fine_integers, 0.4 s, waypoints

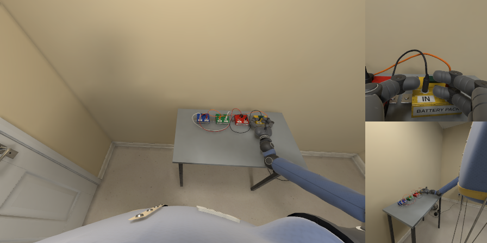R 834 -537 55, 98 -15 -13, -14 -99 4, 22, tips 0 -22 159, 15 21 160, -15 23 160. Base. Camera 129 -4 906, 60 4 -80, 6 -100 -1
83424,-53744,5472,22678,-1165,19826,2213,0,-2232,15861,1517,2135,15990,-1517,2328,16037,0,0,0

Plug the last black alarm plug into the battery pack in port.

80899,-53398,6472,22747,-1395,19791,2165,0,-2262,15841,1517,2161,15987,-1517,2222,15980,-3,-10,-8
